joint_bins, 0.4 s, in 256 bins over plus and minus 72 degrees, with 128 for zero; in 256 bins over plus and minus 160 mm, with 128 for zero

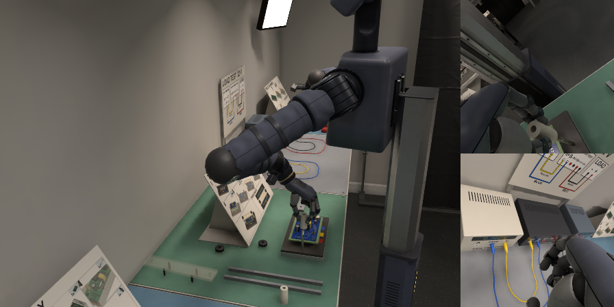R joints 16 83 -28 138 39 -81 84, 410 -359 312, 1 0 -100, 88 -48 1, 24, tips 16 20 106, 16 74 107, 6 43 74, -10 40 66, -21 39 59. L joints 56 47 -106 128 84 -69 -88, 169 146 146, 0 -1 -100, 97 24 0, 14, tips 16 -32 125, 24 -60 125, 6 -62 125, -10 -43 56, -22 -42 51. Torso joints 930. Base. Camera -251 1221 822, 50 -78 -36, -85 -53 -5

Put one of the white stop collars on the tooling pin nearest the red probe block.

128 128 128 128 128 128 128 64 128 128 128 128 128 128 128 128 128 128 128 128 128 128 128 127 128 128 125 130 128 124 0 128 128 128 128 128 128 128 128 128 128 128 128 128 128 128 128 128 128 128
